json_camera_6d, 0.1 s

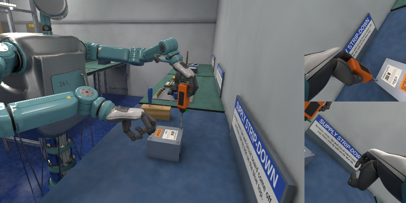R -18 116 580, 48 85 20, 85 -41 -32, 9, tips 17 30 106, 18 64 108, 6 43 74. L 142 -37 810, -1 94 33, -79 -21 57, 35, tips 12 -20 124, 20 -69 125, 3 -71 125. Base. Camera 500, 2 -94 -33
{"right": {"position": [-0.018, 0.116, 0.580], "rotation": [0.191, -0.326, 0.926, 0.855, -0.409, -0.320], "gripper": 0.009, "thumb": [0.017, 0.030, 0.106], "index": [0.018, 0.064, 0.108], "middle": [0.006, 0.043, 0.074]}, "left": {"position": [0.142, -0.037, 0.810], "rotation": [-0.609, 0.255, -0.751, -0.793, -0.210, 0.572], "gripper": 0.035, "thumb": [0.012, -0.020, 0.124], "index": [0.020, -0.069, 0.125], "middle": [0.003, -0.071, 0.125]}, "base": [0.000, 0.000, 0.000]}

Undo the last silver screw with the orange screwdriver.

{"right": {"position": [-0.017, 0.116, 0.580], "rotation": [0.191, -0.326, 0.926, 0.855, -0.408, -0.320], "gripper": 0.009, "thumb": [0.017, 0.029, 0.107], "index": [0.018, 0.064, 0.108], "middle": [0.006, 0.044, 0.074]}, "left": {"position": [0.143, -0.029, 0.814], "rotation": [-0.608, 0.256, -0.752, -0.794, -0.216, 0.568], "gripper": 0.020, "thumb": [0.020, -0.072, 0.099], "index": [0.020, -0.036, 0.110], "middle": [0.005, -0.052, 0.118]}, "base": [0.000, 0.000, 0.000]}
